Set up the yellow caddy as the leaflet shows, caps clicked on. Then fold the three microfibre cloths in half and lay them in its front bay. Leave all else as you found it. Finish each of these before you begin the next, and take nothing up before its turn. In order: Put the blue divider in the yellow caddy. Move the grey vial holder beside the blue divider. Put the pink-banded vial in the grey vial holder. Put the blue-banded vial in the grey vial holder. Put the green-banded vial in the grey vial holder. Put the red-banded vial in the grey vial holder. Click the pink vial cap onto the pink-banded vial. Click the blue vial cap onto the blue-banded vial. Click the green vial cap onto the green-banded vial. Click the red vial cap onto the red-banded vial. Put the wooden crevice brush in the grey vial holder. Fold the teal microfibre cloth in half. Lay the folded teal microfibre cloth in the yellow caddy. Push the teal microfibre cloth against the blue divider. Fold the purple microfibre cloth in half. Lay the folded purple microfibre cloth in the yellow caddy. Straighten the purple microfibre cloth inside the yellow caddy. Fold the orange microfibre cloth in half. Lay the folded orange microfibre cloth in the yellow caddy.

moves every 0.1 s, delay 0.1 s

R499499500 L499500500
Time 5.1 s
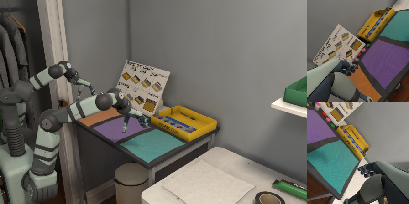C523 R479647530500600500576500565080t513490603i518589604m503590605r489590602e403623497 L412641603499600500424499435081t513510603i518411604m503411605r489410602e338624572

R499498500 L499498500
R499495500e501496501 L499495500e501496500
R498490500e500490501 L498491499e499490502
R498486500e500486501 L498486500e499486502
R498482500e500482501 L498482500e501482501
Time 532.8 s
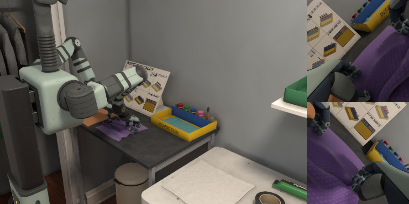C523 R470686602493599510572498569004t515537599i518551603m503557603r490561602e483591542 L443687630510599492425502434042t512488605i518433605m503433605r490432602e391576631

R500489498t498484504i500508502m500503501r500499500 L499489498t500501500i500499500m500499500r500499500
R500487498t499489502i500506501m500503501r500502500 L499487498t500504500i500495500m500496500r500496500
R498487497t500497500i500501500m500499500r500499500 L498486498t500501500i500499500m500499500r500499500
R494490496502498498500t500495500i500504500m500503500r500504500 L495490495501498499500t500504500i500496500m500496500r500496500
R491493494503497497500t500499500i500501500m500501500r500501500 L491493493503497498500t500502500i500499500m500499500r500499500
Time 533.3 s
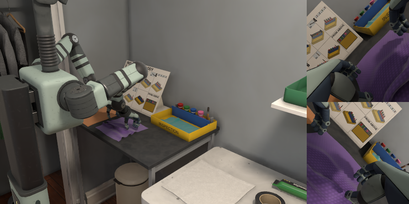C523 R469681602493599511572498570033t513517604i518562605m503562605r490563602e483587541 L442681630510599492425503434048t512491605i518430605m503430605r489430602e389571630

R489496492503496497500t500496500i500503500m500504500r500503500 L488496492503496497500t500505500i500496500m500495500r500496500
R488497491503496497500t500498500i500501500m500502500r500501500 L487498491503496497500t500502500i500498500m500498500r500498500
R488499491503496497500t500495500i500505500m500505500r500505500 L487500490503496497500t500505500i500495500m500495500r500495500
R489501492503497497500t500493500i500507500m500507500r500507500 L488502491503496497500t500507500i500493500m500493500r500493500
R491505493t500490500i500510500m500510500r500510500 L491505492502498498500t500510500i500490500m500490500r500491500
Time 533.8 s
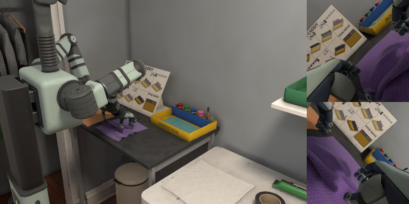C523 R463679598498599516566489574043t512512604i518567605m503567605r489568602e482586542 L436680626516599499431510429059t512496605i518425605m503425605r489424602e386572631

R494509494t500489500i500511500m500511500r500511500 L493509494t501511499i500490500m500489500r500491500
R495510495t500488500i500511500m500511500r500511500 L494510495t501510498i500492499m500490500r500492500
R496509495t500488499i500508500m500511500r500511500 L495510496i500495499r500493500
R497506496t500489498i500508499m500511500r500508500 L497507496
R498504497t500493499i500507499r500507500 L498504497t500501500
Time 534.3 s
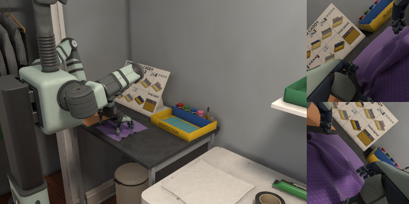C523 R460684596499599517566488574076t512495604i518583605m503584605r489585602e479589544 L433685624517599500432512428081t513510603i518412604m503411606r489411602e386578633

R499502498
hold
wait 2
L500500498
R499502498 L500502498
R499504498 L500504499
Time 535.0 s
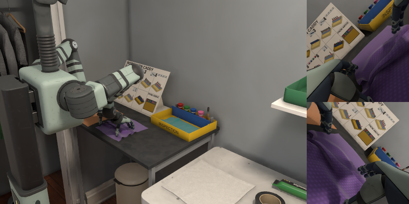C523 R460685595499599517566488574080t512489603i518589604m503590605r489590602e479590544 L433686623517599500432512428081t513510603i518411604m503410606r489410602e386579634

R500503499
R500501499 L499501499
L499500498
R499501498 L499501498
hold
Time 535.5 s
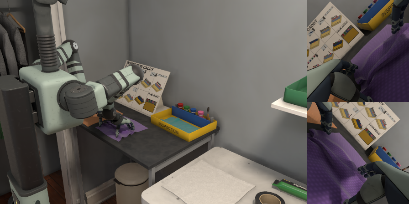C523 R460687595499599517566488574080t512489603i518589604m503590605r489590602e479591545 L433687623517599500432512428081t513510603i518411604m503410606r489410602e387581634

R500501499 L500500499
hold
Rt501500500
Lt500501500
hold
R499500498
R498500497 L498500497
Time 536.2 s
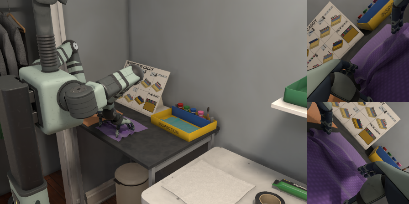C523 R460687595499599516566489574080t512489603i518589604m503590605r489590602e479592545 L433687623517599500431512428081t513511603i518411604m503410606r489410602e387581634

R496501496 L497500496
R495501495 L496501495
R494501494 L495501495
R494501494t501497499 L495500496
R494501494t501495498 L495501496
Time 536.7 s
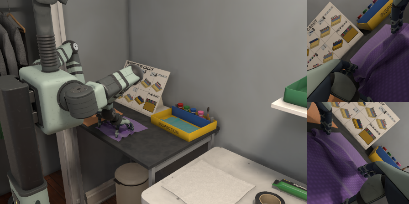C523 R459687594499599517566488574080t512493604i518589604m503590605r489590602e478592545 L431688622517599500432512428081t513509604i518411604m503410606r489410602e386582634

R494501494t501493498 L495501495
R494501494t501493498 L495501494t499504499
R494501494t501493498 L495501494t499505498
R494501495t501495498 L495501495t499506498
R494501495 L495501496
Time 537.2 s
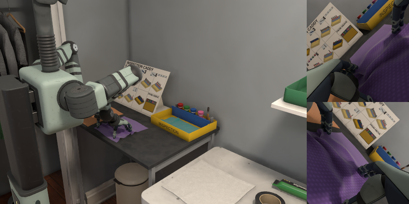C523 R457687592499599517566488574080t513491603i518589604m503590605r489590602e477592546 L429688620517599500432511428081t513508604i518411604m503410606r489410602e385583635

R495501494t501496498 L495501496t499504498
R495501494t501497499 L495501495t499505498
R494500495t500498499 L495501495
R494501495t500498499 L495501495
R495501495501500500500t501499499 L495501495
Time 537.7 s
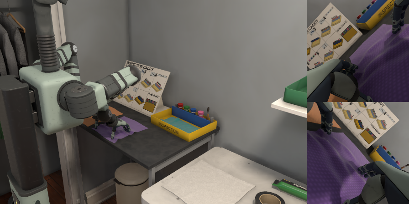C523 R454687590499599516566489574080t514490603i518589604m503590605r489590602e476593547 L427688618517599500432511428081t513511603i518411604m503410606r489410602e384584635

R495501494 L495501495
R495501494 L495501495
R494501494t499497499 L495501495
R494501495t499497498 L495501495
Rt499496498
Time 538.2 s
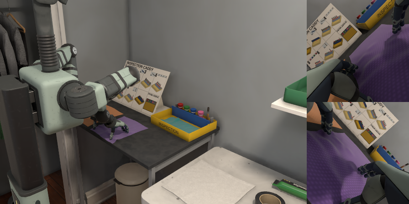C523 R452687588499599517566488574080t514493603i518589604m503590605r489590602e474594548 L425688617517599500432511428081t513511603i518411604m503410606r489410602e383587636

Rt502495498 Lt500503499
Rt499496499
Rt502496499
Rt499499499
Rt502499500
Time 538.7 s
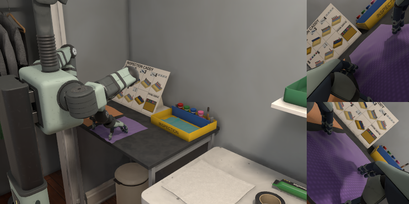C523 R452687588498599517566488574080t514491602i518589604m503590605r489590602e474594548 L425688616517599500432511428081t513511603i518411604m503410606r489410602e383587636

Rt499500500
Rt502501501
Rt502502501
Rt500502501
Rt501501500
Rt500501500
R500501499501500499500
hold
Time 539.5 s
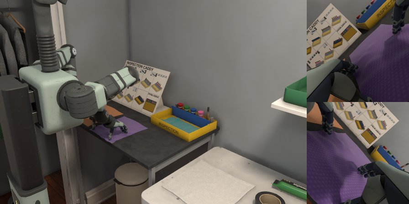C523 R451687588498599517566488574080t514493602i518589604m503590605r489590602e474594548 L425688616517599500432511428081t513511603i518411604m503410606r489410602e383587636

Rt502501500
Rt499501500
Rt502501500
Rt499501501
R500499499t502501501 L500500499
R500497499t499501500 L500498499
R501494499t502501500 L501494500
R502492500500500500500t498500501 L502492500
